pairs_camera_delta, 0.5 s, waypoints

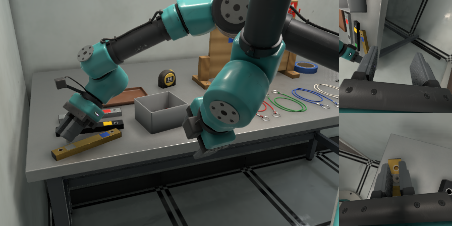R -273 53 843, -58 79 -19, -71 -37 60, 15. L 59 52 671, -24 42 88, 32 89 -34, 60. Camera 1284, 1 -90 -44

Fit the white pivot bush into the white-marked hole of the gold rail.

R: position x=-2 y=+4 z=+3 rotation rx=-4.8 ry=+3.1 rz=+2.0 grip=-3 | L: position x=+0 y=+0 z=+0
